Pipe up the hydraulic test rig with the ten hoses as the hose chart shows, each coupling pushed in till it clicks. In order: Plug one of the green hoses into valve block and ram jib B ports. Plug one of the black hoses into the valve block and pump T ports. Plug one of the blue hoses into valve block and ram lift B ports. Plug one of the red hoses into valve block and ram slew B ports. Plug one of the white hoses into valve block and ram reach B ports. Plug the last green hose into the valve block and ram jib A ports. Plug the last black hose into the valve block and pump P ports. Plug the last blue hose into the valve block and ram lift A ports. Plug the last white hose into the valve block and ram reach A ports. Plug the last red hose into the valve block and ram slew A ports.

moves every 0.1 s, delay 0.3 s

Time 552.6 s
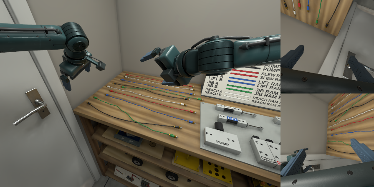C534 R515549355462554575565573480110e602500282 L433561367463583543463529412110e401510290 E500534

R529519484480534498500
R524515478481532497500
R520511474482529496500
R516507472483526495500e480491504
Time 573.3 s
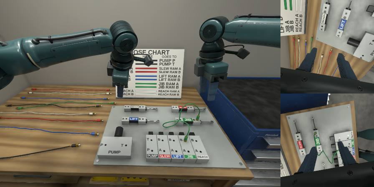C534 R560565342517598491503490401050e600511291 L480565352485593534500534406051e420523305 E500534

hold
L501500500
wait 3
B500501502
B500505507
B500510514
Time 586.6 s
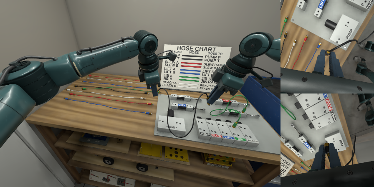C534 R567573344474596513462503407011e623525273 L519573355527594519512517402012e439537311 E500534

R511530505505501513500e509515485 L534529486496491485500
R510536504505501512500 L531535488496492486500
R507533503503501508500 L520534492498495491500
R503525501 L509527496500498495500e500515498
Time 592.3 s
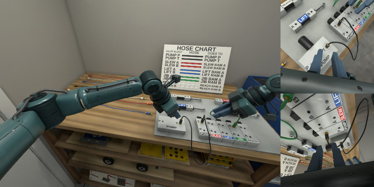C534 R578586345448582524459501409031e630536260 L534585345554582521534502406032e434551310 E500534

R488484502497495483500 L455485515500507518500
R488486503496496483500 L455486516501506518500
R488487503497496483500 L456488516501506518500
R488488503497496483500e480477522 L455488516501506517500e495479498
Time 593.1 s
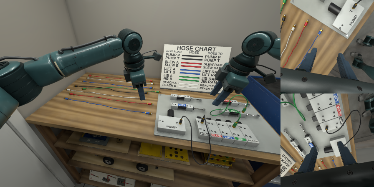C534 R570571346487598513472509404050e620522275 L498571356514598516513515402051e428534309 E500534

R490491502498497487500 L466491512501505514500
R493493502498498490500 L476494509501503510500
R497497501499499495500 L488497505500502505500
L496499502
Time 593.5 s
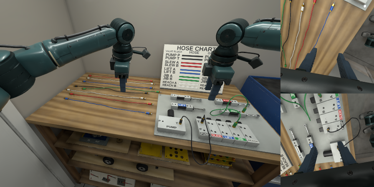C534 R565566347511599509481511402050e609514285 L480566363491598517499517401051e427528308 E500534

hold
R500500500
hold
B502504500
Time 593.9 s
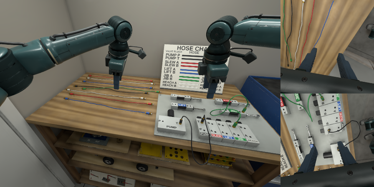C534 R564565348517598508483511402050e605512288 L475565365485597517496517402051e427526308 E500534

B505510500
B508516501
B511522501
B513527501
B515531500
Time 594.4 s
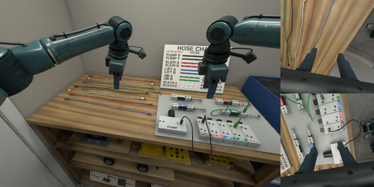C534 R564565348517598508483511402050e603512288 L475565365485597517496517402051e426526308 E500534

B516533500
B517534501
B516533501
B515531500
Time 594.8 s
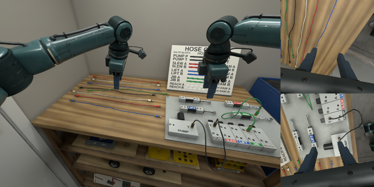C534 R564565348517598508483511402050e605512288 L475565365485597517496517402051e427526308 E500534

B514528500
B512524501
B509519501
B506513500
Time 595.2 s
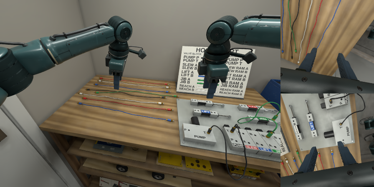C534 R564565348517598508483511402050e603512288 L475565365485597517496517402051e426526308 E500534

hold
hold
hold
hold
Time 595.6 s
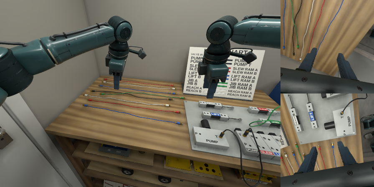C534 R564565348517598508483511402050e605512287 L475565365485597517496517402051e427526308 E500534

hold
hold
hold
R498504501499499496500 L490504504500502504500
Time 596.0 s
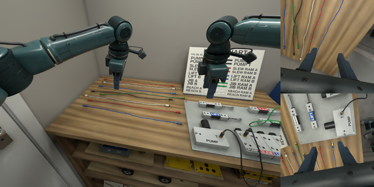C534 R564565348517598508483511402050e605512288 L475565365485597517496517402051e427526308 E500534

R494509502498498492500 L478509509500503509500
R491514502498497488500 L468514513501504512500
R490516502498496485500 L462516515501506515500
R489517502497496484500 L460517516501507516500
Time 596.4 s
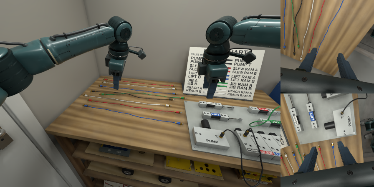C534 R563566348521597507485511402050e601511290 L472566366481597518493517402051e426527308 E500534

R490518503497496484500 L460518516501506516500
R490519504497496485500 L460519516501506517500e494505499
R489519503497496485500 L461519516501506517500e495505499
R489520503498495484500 L461520517501506516500e496507500
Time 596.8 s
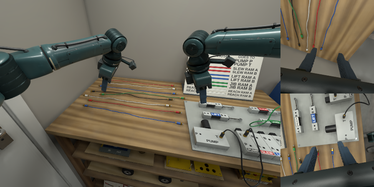C534 R559573349542591506492510401050e590512298 L456573372462590521481515403051e423529307 E500534

R489521503498495484500 L461522517501507516500
R489524503497496485500e463514515 L461524516501507516500
R489527503497496485500e462517513 L462527516501506516500
R489532503497496485500 L464531515501506515500
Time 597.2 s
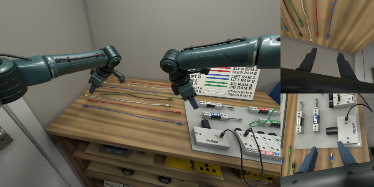C534 R554581351562578506501507400050e575516305 L438582380443578527469510405051e422533307 E500534

R490536503498496486500 L470533513501505513500
R494532502499498491500 L480530509501503509500
R497525501500499496500 L491524505501502504500
R499514500500499499500 L498513501
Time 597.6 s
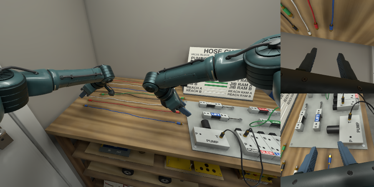C534 R550594352578562507508501400050e559526310 L422595386429562533459502409051e421541308 E500534

L500504500
hold
R500499500500500500500 L500500500500500500500
hold
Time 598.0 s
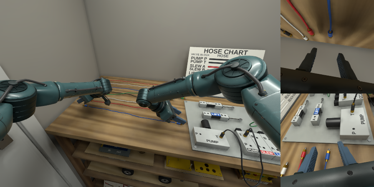C534 R548603352582557508509500400050e555532311 L418603388426558535457500410051e422545308 E500534

hold
L501500499
R501500500
hold
hold
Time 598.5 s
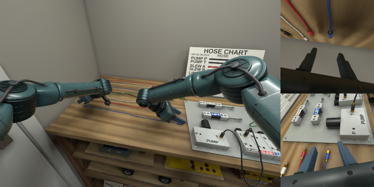C534 R548603352582557508510500400050e555532311 L418603388426558535457500410051e422545308 E500534

hold
R499509503500500500477 L501509501500500500475
R499518506 L502518501
R499522506 L503523501
R499521504 L501522501
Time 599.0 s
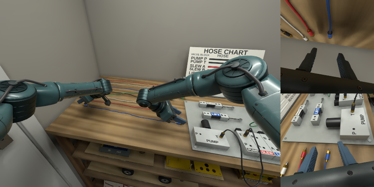C534 R549603352582557508510500400050e556532311 L418603388426558535457500410051e422545308 E500534

R499517501500500500500 L500517500
R500512500e494506500 L500512500
R500506500 L500507500
R500503500
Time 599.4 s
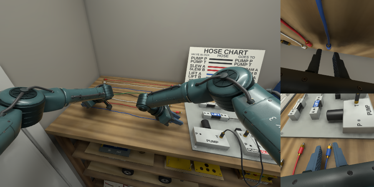C534 R548612355582557508509500400027e552541312 L419613388426558535457500410026e426552309 E500534

hold
hold
R500502500 L500502500
R500501500499500501473 L500501500499500500475
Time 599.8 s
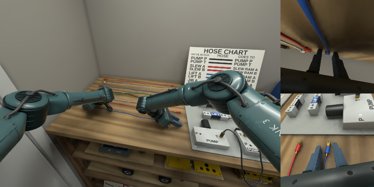C534 R548614355582557508509500400027e551541312 L419614389426557536457500410025e426553309 E500534

hold
L500501500500500500500
R500501499500500500500
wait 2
R500499500 L500499499
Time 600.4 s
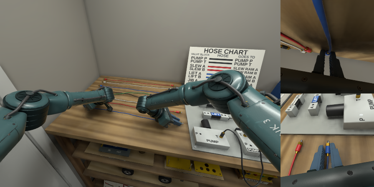C534 R548614355582557508509500400012e551540312 L419614389426557536457500410012e426553309 E500534

R497488500500501501500 L504490498499500499500e499488501
R495475501502502503500 L510479497500499497500e497481501
R496464500505505506500 L519469495500497494500
R498461498507509509500 L525466493500496491500
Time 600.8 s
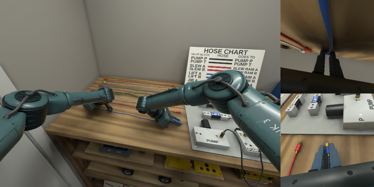C534 R547612355581558507509500400011e551539312 L420613388426558535457500410012e426551308 E500534

R500462498509510511500 L529465492500495488500
R501467497509510512500 L531467491500495487500
R503471497509510512500 L532469491500494486500
R504474497508510512500e524478491 L532471491500494485500
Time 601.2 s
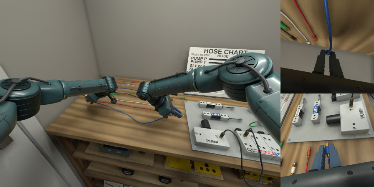C534 R546596354574567506498511401011e559527310 L430599385433567532462506408012e424542309 E500534

R504476497508510511500 L532474491500494485500
R504476497509510511500 L531475492500494485500
R505477497509510512500 L531476492500494485500
R506478497509509512500 L531476492500494485500
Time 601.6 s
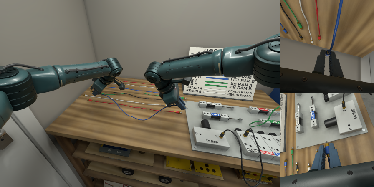C534 R548585353562579505480522404011e570518307 L444586381446580527472514405012e425535309 E500534

R506478497508509511500 L530477492500494484500e504488499
R505479497508510511500 L530477492500494484500
R505479498509510512500 L530477492500494485500
R506480498509509511500e522490484 L529479492500494486500
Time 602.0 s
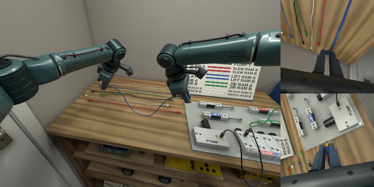C534 R550575351547588509462529412011e582512301 L457575378464590523485519403012e427531309 E500534

R505484498507508509500 L523483494500495488500
R503489498504506506500 L516489496500497491500
R501495499502503503500 L509495499
L503499500
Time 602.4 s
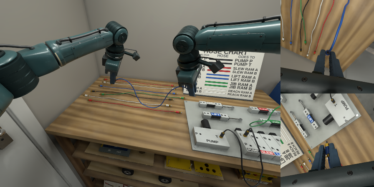C534 R552566350534593514446532423011e591508295 L469566374482596521497521402012e429527308 E500534

L500500500500500500500
hold
R500500500
B500499498
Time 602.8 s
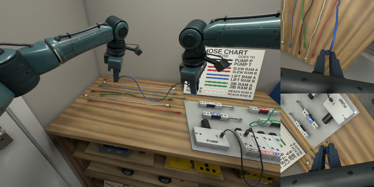C534 R553565350532593515443532425011e593508294 L472565374486597521499521402012e430527308 E500534

B502494488
B505486474
R503501501500500501500 B509478460
R503501501 B511473449
B511470442
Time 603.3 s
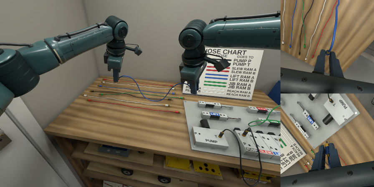C534 R553564350533593515443532425011e595508294 L472565374486597521499521402012e433527310 E500534

B511468439
B511469441
B510472447
B508478457
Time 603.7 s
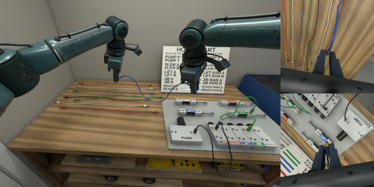C534 R553565350532594515443532424011e597508292 L472565374486597521499521402012e434527311 E500534

B506485470
B503492484
hold
L499500500500500499500
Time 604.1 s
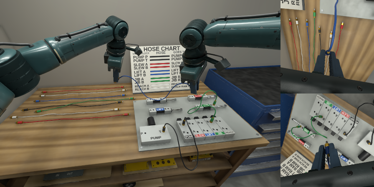C534 R552565350531594515443531424011e592508294 L472565374485597521499521402012e429527308 E500534

hold
L500500500
hold
hold
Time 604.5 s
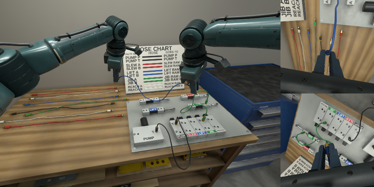C534 R553565350532594515443532424011e593508294 L472565374486597521499521402012e430527308 E500534

hold
hold
hold
R501502499502502503500 L508502499500498496500
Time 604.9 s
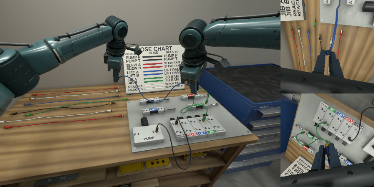C534 R553565350532594515443532425011e593508294 L472565374486597521499521402012e430527308 E500534

R503504498505505506500 L517504499500497492500
R505506498507508509500 L525506498499496490500
R505506498508509511500 L530507498499494487500
R505508497509509512500 L532508498500494486500
R505508497509510512500 L531508498500494486500
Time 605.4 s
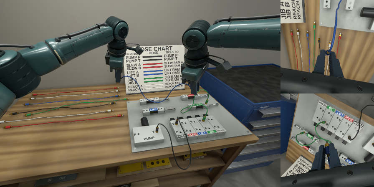C534 R553566350528594517439532428011e596509293 L475565374491597521503521402012e430528309 E500534

R506509497509510512500 L532509498500494485500
R506509498509509511500 L532510498500494485500
R506510498509509511500 L531511498499494486500e502511501
R506512498508510512500 L531511499499494486500
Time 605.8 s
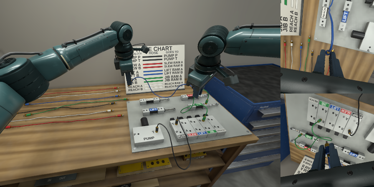C534 R556569348513595528422527444011e608514285 L490569373511597520517518403012e433534310 E500534

R507513497508510512500 L531513499500494486500
R507514497509509511500e518513482 L531515498500495486500
R506517498509509511500e517514482 L531518498500494485500
R506521498509509511500e515516483 L530522499500494486500
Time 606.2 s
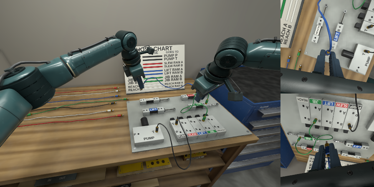C534 R558574347501592539411519459011e617520278 L504574372530593521529512405012e434540311 E500534

R507529498509510511500e515522484 L528529499499495487500
R506534498508509510500e512524488 L524532499500496489500
R504532497505505507500e507517492 L515530499500497493500
R502526498503502504500 L506523500500498497500
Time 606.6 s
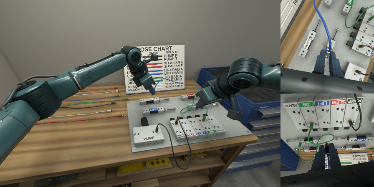C534 R561583347493585552404508474011e624527271 L518583372547585524539504408012e436550310 E500534

R501514499 L501513500
R500505500
hold
R500500500
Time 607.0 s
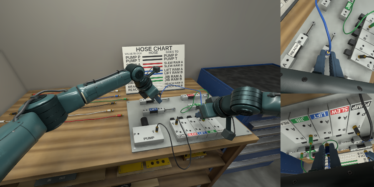C534 R562595346489580558402500482011e626533269 L523594372554580526543500410012e436557309 E500534

hold
hold
hold
L499499501
hold
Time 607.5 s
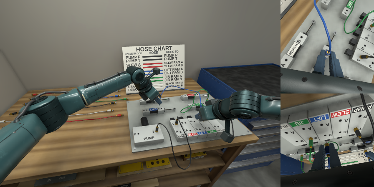C534 R562595346489580559402500482011e626533269 L523594372553580526543500410012e436557309 E500534

L499500500
hold
hold
R500506504 L505506501
R500512508 L509511503
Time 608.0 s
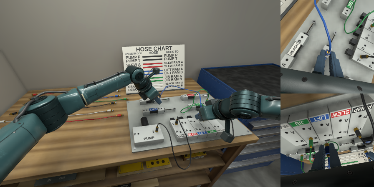C534 R562595346489580559402500482011e626533269 L523594372553580526543500410012e436557309 E500534

R501514508 L510513503
R501511505 L507510502
R500508502 L503507501
R500506501 L501506500
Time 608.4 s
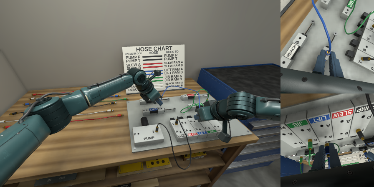C534 R562599348489580558402500482011e625534271 L525597373553581526543500410012e438558309 E500534

R500506500 L500506500
R500505500 L500505500
R501504500 L499504500
hold
